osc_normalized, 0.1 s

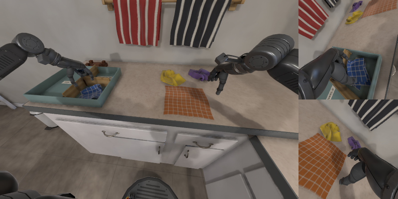R 531 -245 138, 5 0 -100, 100 7 5, 85, tips 15 -3 125, 22 96 126, 4 97 126, -13 97 122, -27 97 106. L 500 431 123, 0 0 -100, -78 63 -1, 48, tips 15 -3 125, 15 -88 125, 6 -43 75, -10 -40 66, -22 -39 60. Base. Head 8 42. Camera 92 13 428, 71 10 -69, 14 -99 0

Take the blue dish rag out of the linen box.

[0.000, 0.000, 0.000, 0.000, 0.000, 0.000, -0.77, 0.000, 0.000, 0.000, 0.000, 0.000, 0.000, 0.000, 0.000, 0.000, 0.000, 0.000, 0.000, 0.000, 0.000, 0.000, -0.016, 0.002, -0.019, 0.009, 0.003, -0.082, 0.11, 0.000, 0.000, 0.000, 0.005, 0.018, -0.001, 0.000, 0.000, 0.000, 0.000, 0.000, 0.000, 0.000, 0.000, 0.000, 0.000, 0.000, 0.000, 0.000, 0.000]
